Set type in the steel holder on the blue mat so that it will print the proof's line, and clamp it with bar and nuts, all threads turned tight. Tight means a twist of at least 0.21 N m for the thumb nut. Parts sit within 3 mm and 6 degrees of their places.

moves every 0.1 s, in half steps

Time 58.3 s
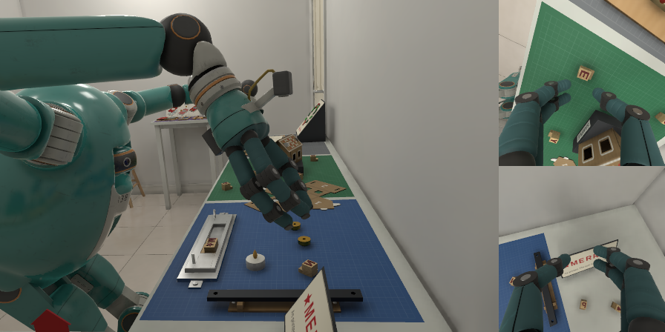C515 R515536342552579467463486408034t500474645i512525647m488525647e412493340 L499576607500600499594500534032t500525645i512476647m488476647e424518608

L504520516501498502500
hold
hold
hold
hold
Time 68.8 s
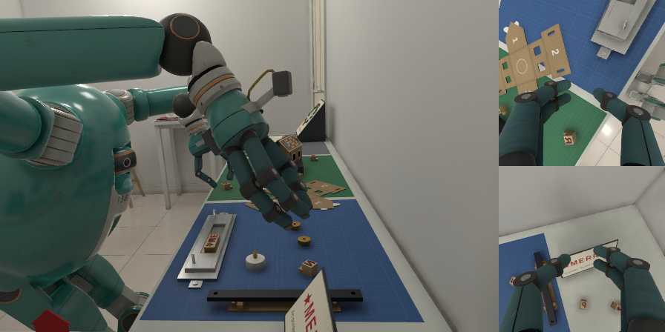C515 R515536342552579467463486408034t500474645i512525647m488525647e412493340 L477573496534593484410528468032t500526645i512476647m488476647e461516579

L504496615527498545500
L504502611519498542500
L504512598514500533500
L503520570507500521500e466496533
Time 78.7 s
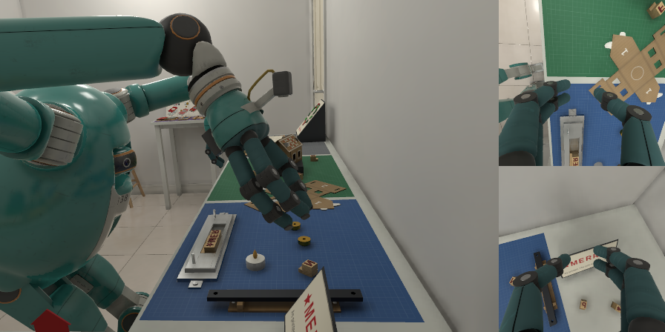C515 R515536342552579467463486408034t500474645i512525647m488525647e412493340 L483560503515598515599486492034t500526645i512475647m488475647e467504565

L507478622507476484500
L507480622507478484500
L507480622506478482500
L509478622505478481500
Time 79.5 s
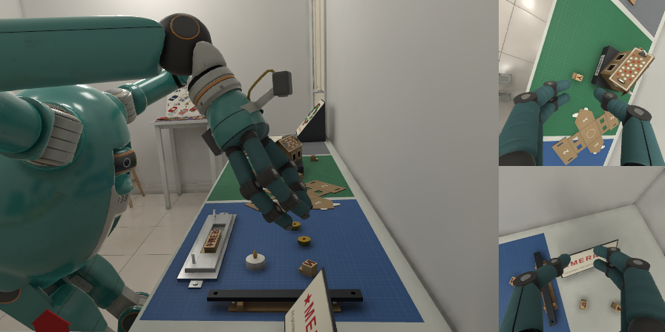C515 R515536342552579467463486408034t500474645i512525647m488525647e412493340 L486551556533590529589460523034t500526645i512475647m488475647e431499602

L507478622501480482500
L507478622501482482500
L508478624501484482500
L507478622499484483500
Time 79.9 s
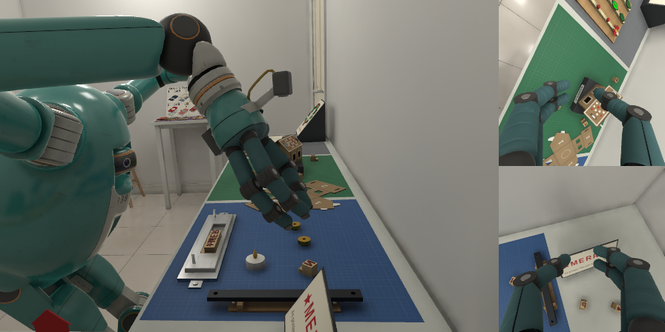C515 R515536342552579467463486408034t500474645i512525647m488525647e412493340 L488546583540585534580449533034t500526645i512475647m488475647e409498609

L509478622500486485500
L508480620501488487500
L506482610500490489500
L506484593500492489500
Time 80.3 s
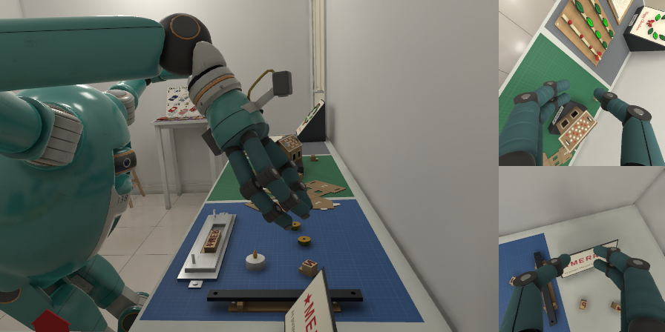C515 R515536342552579467463486408034t500474645i512525647m488525647e412493340 L489542608545581537571442540034t500526645i512475647m488475647e393496610

L505488565500494494500
L503492540500496496500
L501496519
hold
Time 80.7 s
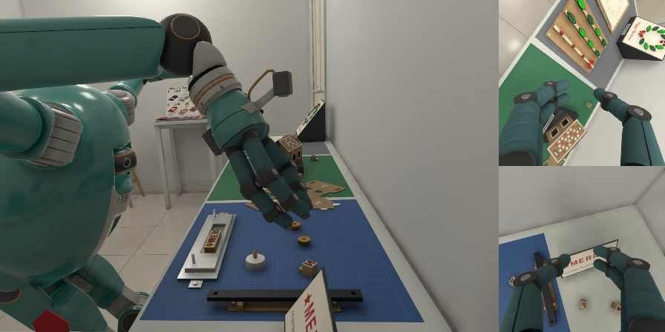C515 R515536342552579467463486408034t500474645i512525647m488525647e412493340 L489540615546580539569440541034t500526645i512475647m488475647e390495609

hold
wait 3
L501502497
hold
hold
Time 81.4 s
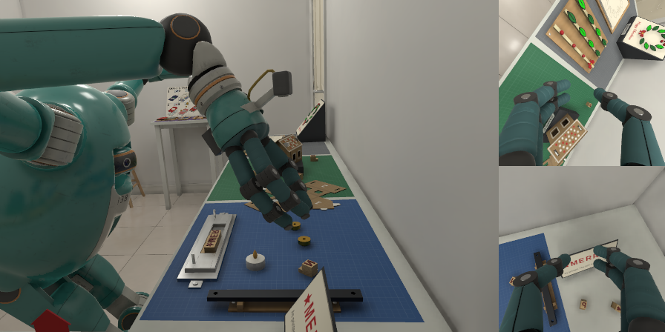C515 R515536342552579467463486408034t500474645i512525647m488525647e412493340 L489540615546580539569440541034t500526645i512475647m488475647e390496609

hold
B500501498
B502505491
B505512478
B508520465
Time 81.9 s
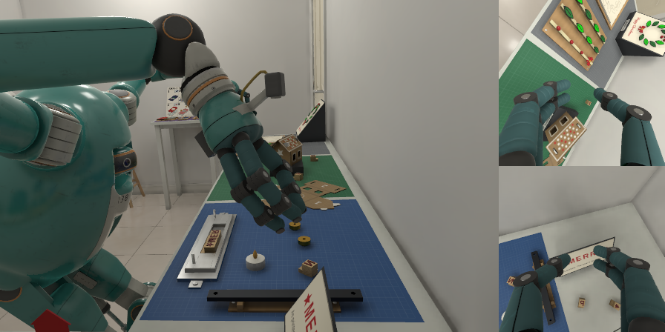C515 R511536340551579465460486409034t500474645i512525647m488525647e409493341 L494540613547580537570440539034t500526645i512475647m488475647e395495611

B511526454
B513530446
B514532442
B514532442
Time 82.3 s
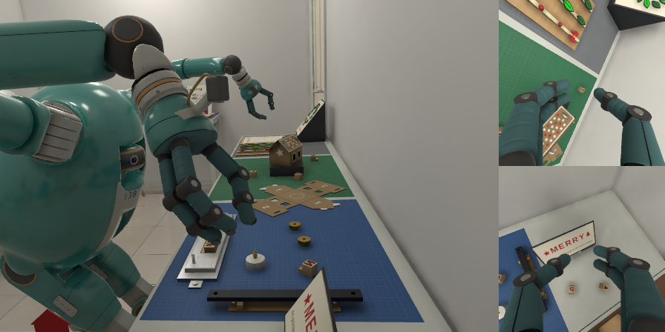C515 R494536334545579458447486416034t500474645i512525647m488525647e393493351 L519540607552580530575440528034t500526645i512475647m488475647e420496620

B513530446
B511525454
B509520463
B505512477
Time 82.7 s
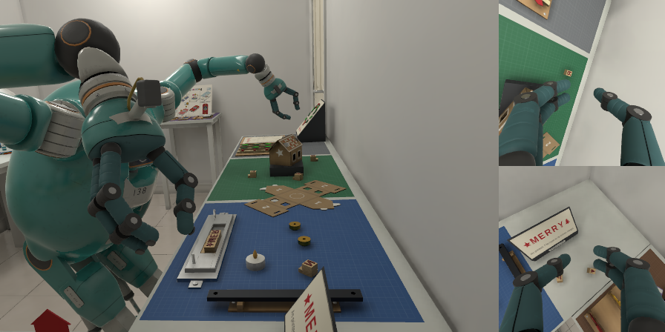C515 R479536331539579452437485424034t500474645i512525647m488525647e380493361 L539541599556580522578440518034t500526645i512475647m488475647e445496624

B502505490
hold
hold
hold
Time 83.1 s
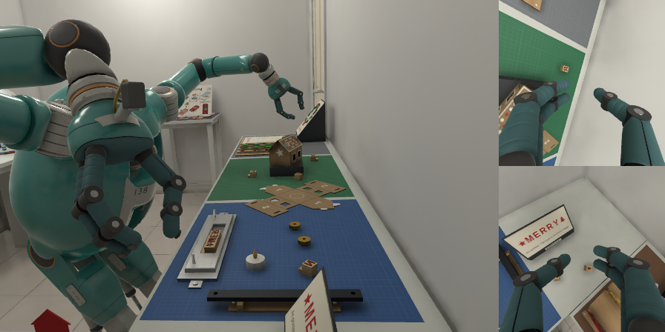C515 R476536330538579451435486426034t500474645i512525647m488525647e378493363 L543540596556580521579440516034t500526645i512475647m488475647e448496624

hold
hold
hold
hold
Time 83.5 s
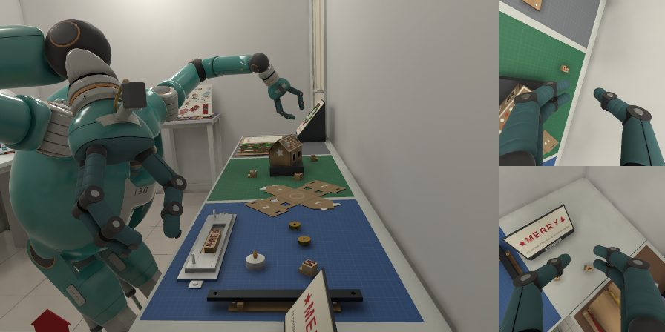C515 R476536330538579451435486426034t500474645i512525647m488525647e378493363 L543540596556580521579440516034t500526645i512475647m488475647e448496624

L507516501498500505500t500498500i500502500m500503500
L519534503496500512500t500495499i500504499m500505499
L533558506492502523500t500498500i500502500m500502500
L542576508488502535500t500501500i500499500m500499500
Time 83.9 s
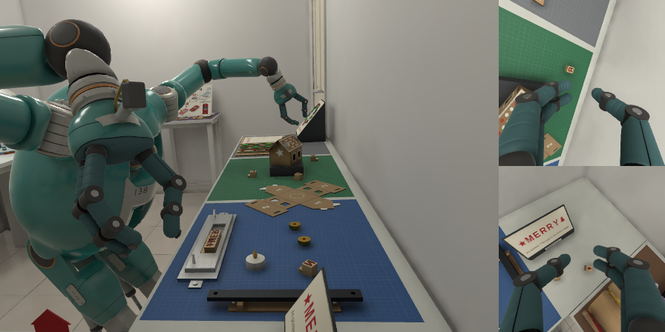C515 R476536330538579451435486426034t500474645i512525647m488525647e378493363 L547547597549585518584448517028t500523645i512478646m488478646e453497623

L548586511486502545500
L550588510483502548500
L547588509482502546500
L542580508486502540500
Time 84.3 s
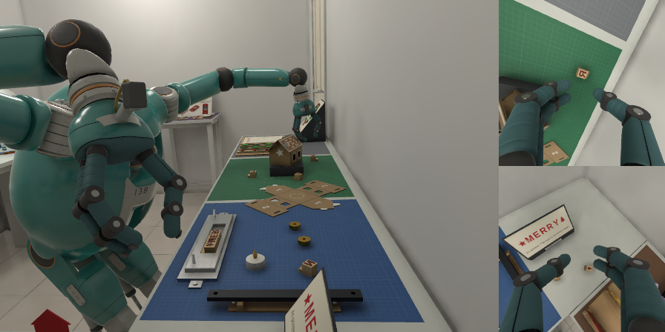C515 R476536330538579451435485426034t500474645i512525647m488525647e378493363 L557569599514599505597486520032t500525645i512476646m488476647e474506614

L533568506490500532500
L519550505493500520500
L509532505498500510500
hold
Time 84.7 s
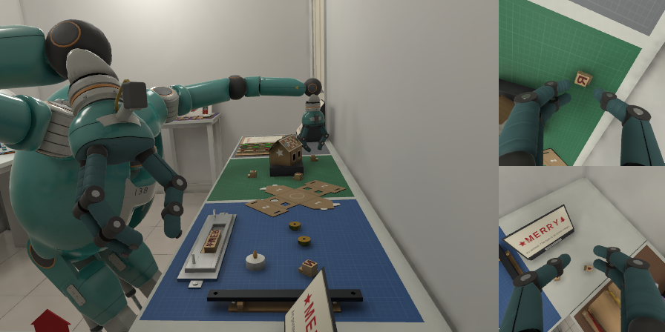C515 R476536330538579451435485426034t500474645i512525647m488525647e378493363 L560578600500600500598500520032t500525645i512476646m488476647e486514604

L501502502
hold
hold
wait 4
L501498502
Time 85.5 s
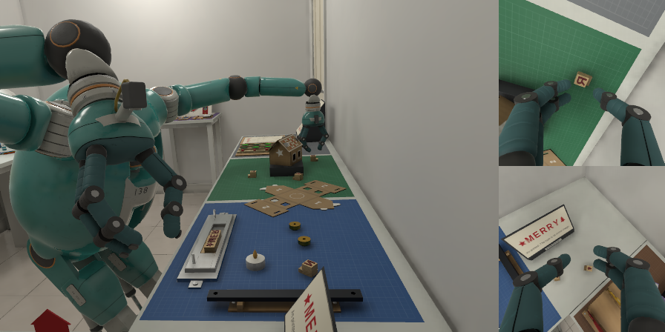C515 R476536330538579451435486426034t500474645i512525647m488525647e378493363 L560578600500600500598500521032t500525645i512476646m488476647e486514604

hold
L500500500
hold
hold
L498510501499500503500
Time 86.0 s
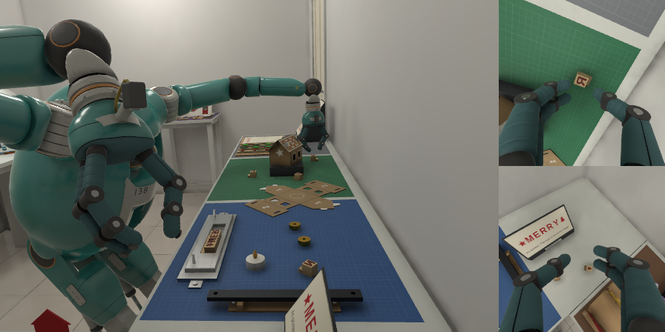C515 R476536330538579451435486426034t500474645i512525647m488525647e378493363 L560578600500600500598500521032t500525645i512476646m488476647e486514604

L498520501498498505500
L499528498498498505500
L499532498
L500528500501500502500
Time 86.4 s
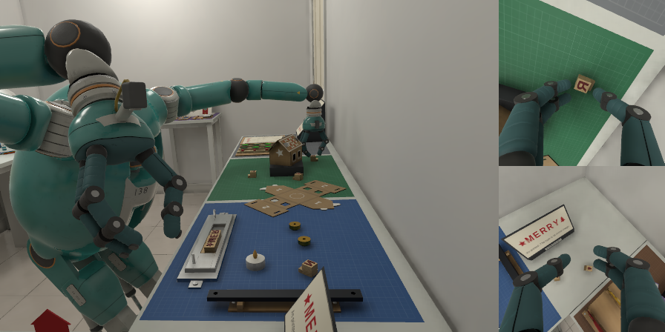C515 R476536330538579451435486426034t500474645i512525647m488525647e378493363 L560584600497600499598503521032t500525645i512476646m488476647e488517603

L500522500
L500512500
hold
hold
Lt500497500i500504500m500505500
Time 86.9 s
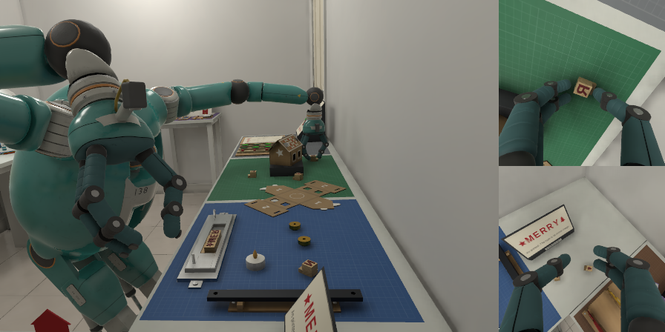C515 R476536330538579451435486426034t500474645i512525647m488525647e378493363 L560587600496600499598504521032t500525645i512476646m488476647e488518602

Lt500496500i500505500
Lt500496500m500505500
Lt500496500i500505500m500505500
Lt500496500i500505500
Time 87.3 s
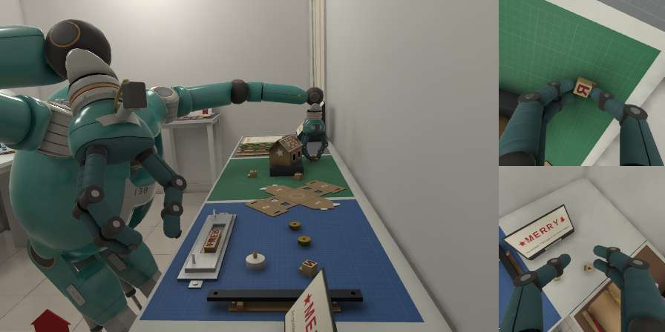C515 R476536330538579451435486426034t500474645i512525647m488525647e378493363 L560587600497600499598504521022t500521645i512481646m488482647e488518602

Lt500496500
Li500502499m500503499
Lt500495498i500504498m500505498
L500496500t500493497i500506498m500506498
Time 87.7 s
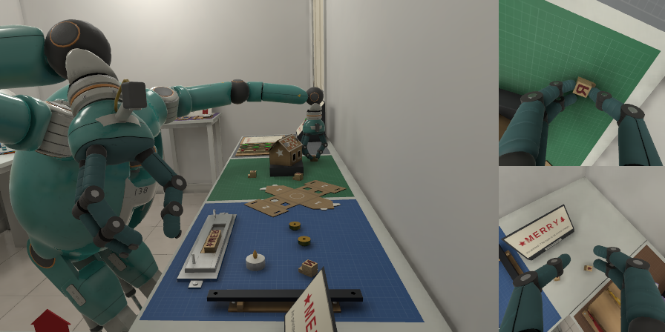C515 R476536330538579451435486426034t500474645i512525647m488525647e378493363 L560586600497600499598503521017t500518645i512483646m488485646e488518602

L500480500500502500500
L500458500501504497500t500494498i500507498m500504499e493474505
L498426501502512490500i500508498
L497400499504520483500
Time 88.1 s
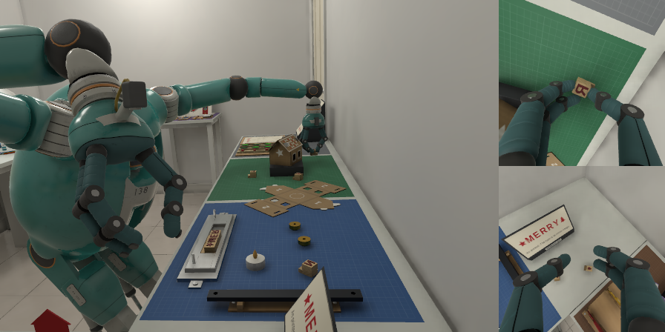C515 R476536330538579451435485426034t500474645i512525647m488525647e378493363 L560578600500600500599500517012t500516644i512483646m488491645e486513604

L495380498508528477500
L492376492513534473500t500494498
L481384471515538472500
L466400445515540472500
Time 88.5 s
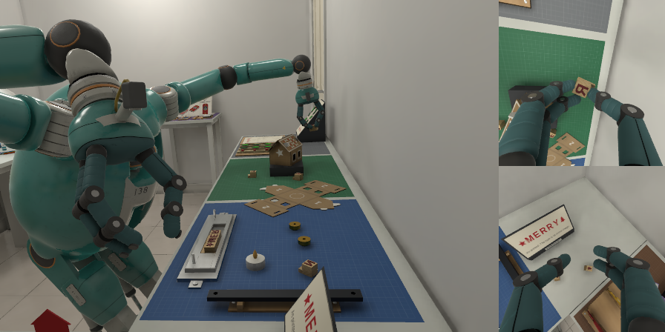C515 R476536330538579451435486426034t500474645i512525647m488525647e378493363 L559552597519598506598481493011t500516644i512483647m488492644e476503612

L450434417515544474500
L441468394515546474500t500496499
L438492385514548477500
L438500385516550481500m500499500
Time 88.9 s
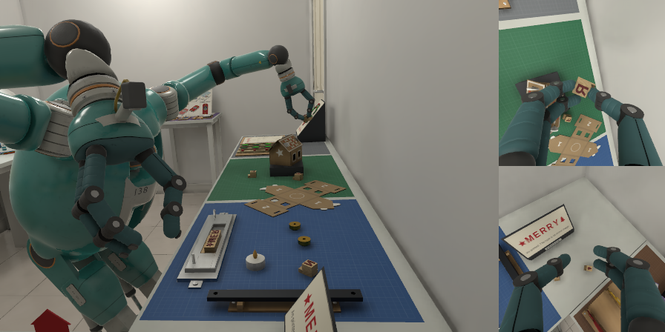C515 R476536330538579451435486426034t500474645i512525647m488525647e378493363 L548543576540591508584466458012t500517645i512483647m488492644e466499617

L436504386515552483500i500507498
L438502385514552486500t500496499i500506498m500499501
L437502383514554488500m500499501e522496485
L438502385513554490500t500497499
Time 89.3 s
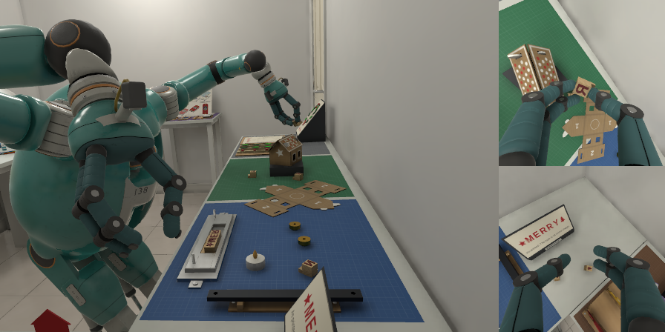C515 R476536330538579451435485426034t500474645i512525647m488525647e378493363 L535543551552585500557465426013t500517645i512484647m488490645e468499616

L438500387512554493500i500505498m500499500
L440502386513556495500t500498500i500504499
L440502386514558497500m500498501
L441500388512556497500e559494439
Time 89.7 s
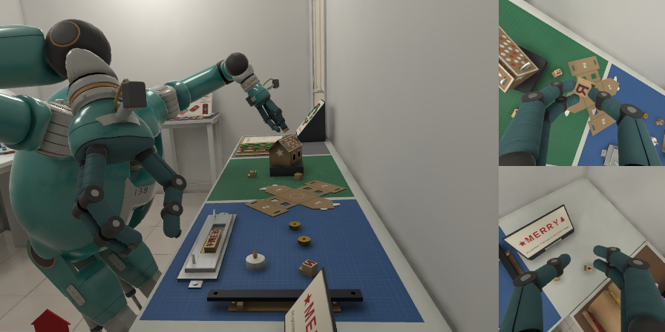C515 R476536330538579451435485426034t500474645i512525647m488525647e378493363 L522543526553584486521472406014t500517646i512483647m488489645e479499607

L440498386513556499500t500498499
L439500384513558501500t500499499i500503499m500499500
L439500384513558501500m500499500
L442500385513556501500t500499500e554492395
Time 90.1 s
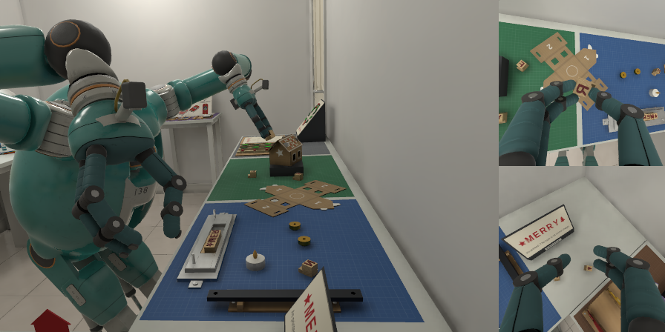C515 R476536330538579451435485426034t500474645i512525647m488525647e379493363 L509543501545586474480481404015t500518645i512483647m488488646e493498590

L442498385516554502500t500498500
L442498385518552501500t500496499i500505499m500501500
L439498384520552502500
L439500384522550502500t500497499i500504499
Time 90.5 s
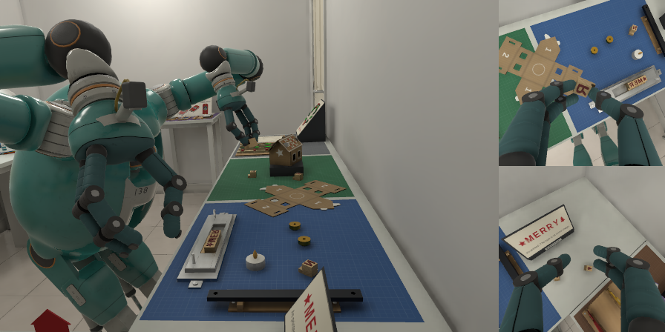C515 R476536330538579451435485426034t500474645i512525647m488525647e379493363 L497543476532590471444493417014t500517646i512484647m488488646e503496563

L439500384524548501500t500498499e501484357
L439502383524546501500i500503499m500499500e484480351
L441514384526544500500t500499500
L446536395528540499500
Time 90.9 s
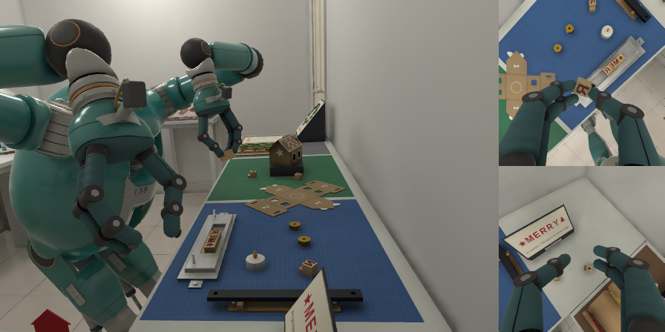C515 R476536330538579451435485426034t500474645i512525647m488525647e378493363 L484544451522595479419506441015t500518645i512484647m488488646e500493531

L458572420530538499500
L473602446528534499500i500502499
L489610474523528499500
L496602491519524499500
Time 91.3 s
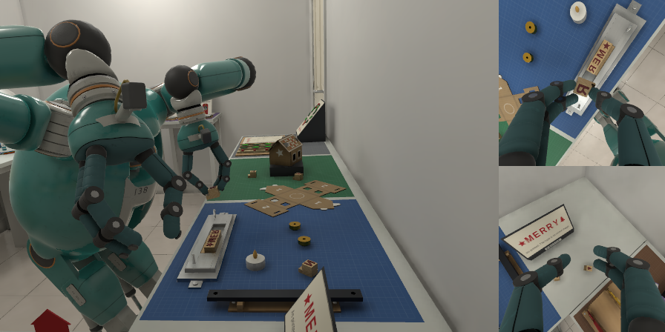C515 R476536330538579451435485426034t500474645i512525647m488525647e379493363 L478560439519598493408515463015t500518646i512484647m488488646e495502510

L499578498513516499500
L500550500506510500500
L500524500
hold
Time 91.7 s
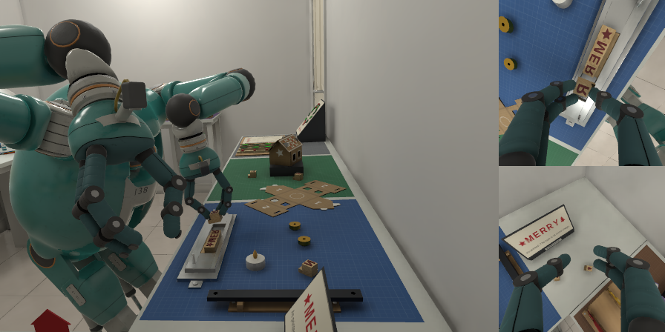C515 R476536330538579451435486426034t500474645i512525647m488525647e378493363 L478575438519598499405519475015t500518646i512483647m488488646e494508507

hold
hold
hold
L502508499499498503500
L502516499498498505500
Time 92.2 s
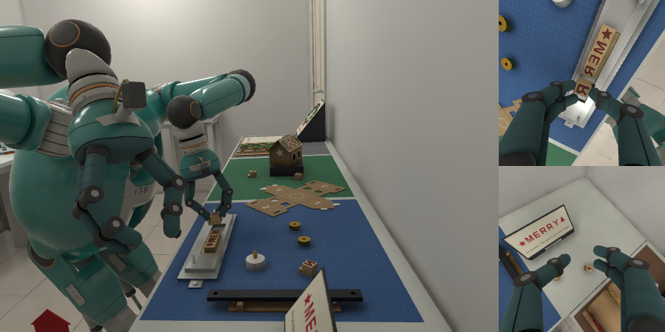C515 R476536330538579451435486426034t500474645i512525647m488525647e378493363 L478576438518598499405517474015t500518646i512483647m488487646e494509507

L502522499498498505500
L500524500
L499524498
L499520498
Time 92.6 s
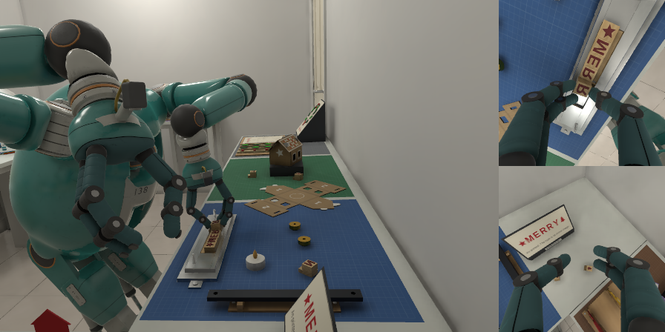C515 R476536330538579451435486426034t500474645i512525647m488525647e378493363 L478581438516599498405515473015t500518646i512483647m488487646e495512508

L497512499
L496506500499500503500
L500504500501500513500
L506504500502500521500
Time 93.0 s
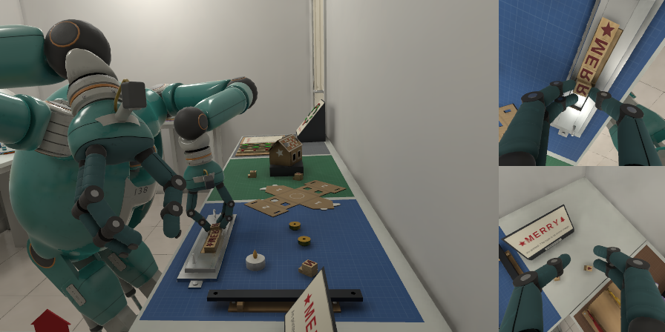C515 R476536330538579451435486426034t500474645i512525647m488525647e378493363 L478583438511599499404510473015t500518646i512483647m488487646e495514508

L507506497502500521500
L507506495501500517500
L503506497
L502504499
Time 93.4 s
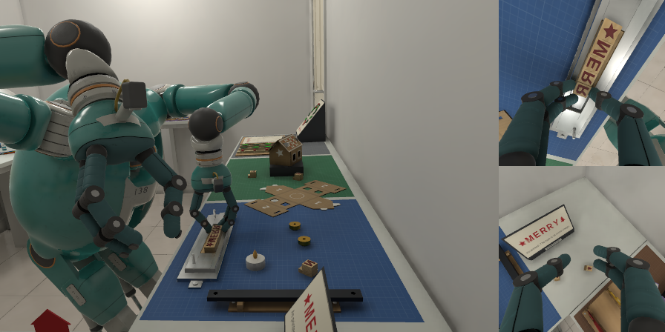C515 R476536330538579451435486426034t500474645i512525647m488525647e378493363 L478584438501600499404501473015t500518646i512483647m488487646e496518510

L500502500500500500500
hold
hold
Lt500499500i500501500
Lt500499500i500501500
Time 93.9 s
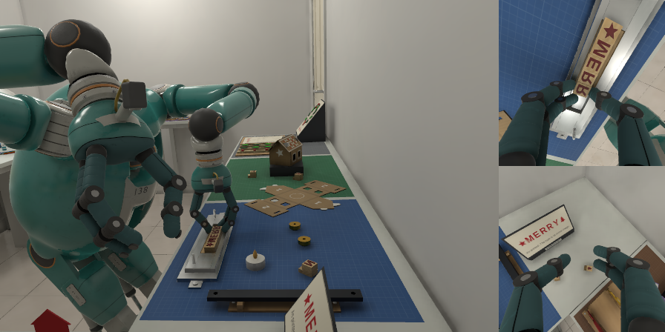C515 R476536330538579451435486426034t500474645i512525647m488525647e378493363 L478584438501600499404501473016t500518646i512483647m488487646e496518510

Lt500502500i500498500m500498500
Lt500503500i500497500m500497500
Lt500505500i500496500m500495500
Lt500506500i500494500m500491501
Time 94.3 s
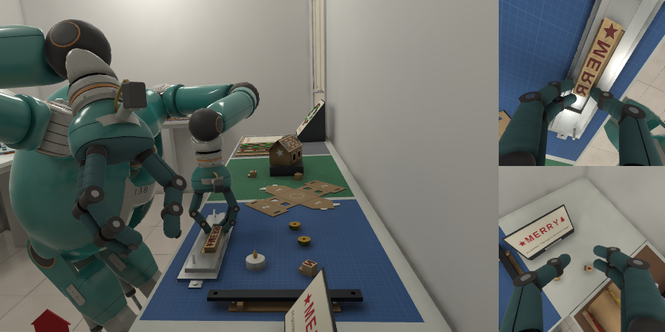C515 R476536330538579451435486426034t500474645i512525647m488525647e378493363 L478584438501600499404501473021t500521646i512480647m488485646e496518510

Lm500492500
Lm500494500
hold
hold
L500492500
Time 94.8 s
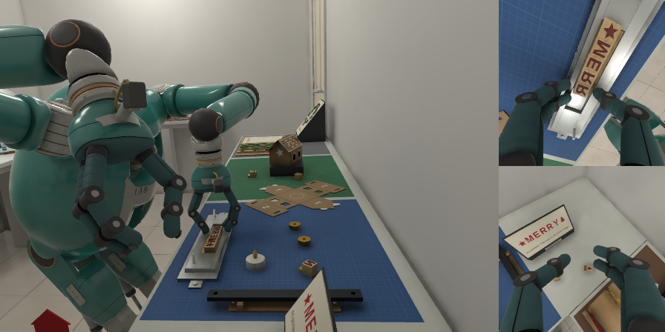C515 R476536330538579451435486426034t500474645i512525647m488525647e378493363 L478584438501600499404501473032t500525646i512476647m488477646e496518510

L501476502500498500500t500500499
L503458518492490497500
L509448548482478492500
L515456578471464488500
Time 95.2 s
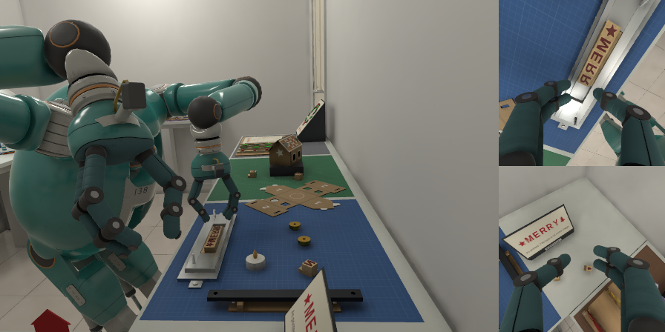C515 R476536330538579451435486426034t500474645i512525647m488525647e378493363 L479577442504600493406501466032t500525645i512476647m488476646e500513517

L518474601464452487500
L519490613461446490500
L519498620460438493500
L518502622464432497500
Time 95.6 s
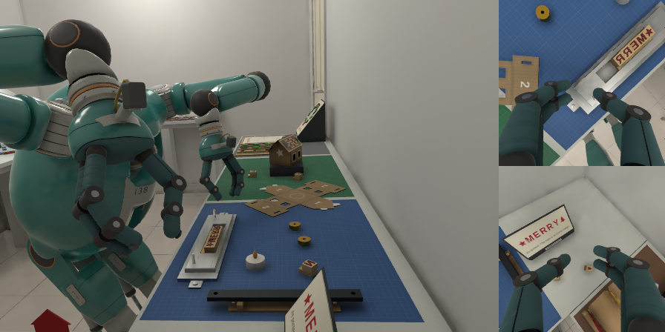C515 R476536330538579451435486426034t500474645i512525647m488525647e378493363 L484573465520593470427494432032t500525645i512476647m488476646e507512547

L519502620477428507500e495510625
L520500617488426518500e484496613
L521500615499424524500e478486604
L523500614506422530500
